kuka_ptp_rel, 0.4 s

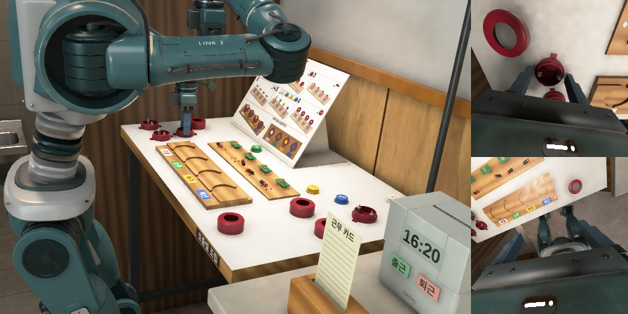R joints 92 6 -63 112 -77 114 -71, 288 19 331, 0 0 -100, 0 -100 0, 110. L joints 75 89 -104 103 82 -62 14, 331 487 25, 0 0 -100, -4 -100 0, 63. Torso joints 464. Base. Camera 40 -1090 575, 26 89 -37, 96 -26 7

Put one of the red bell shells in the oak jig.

R: PTP_REL {A1 0.00, A2 -0.01, A3 -0.01, A4 -0.05, A5 -0.02, A6 0.00, A7 -0.04}
L: PTP_REL {A1 -0.25, A2 -0.25, A3 -0.14, A4 -0.29, A5 -0.03, A6 0.38, A7 0.01}
L: GRIP(43.0)
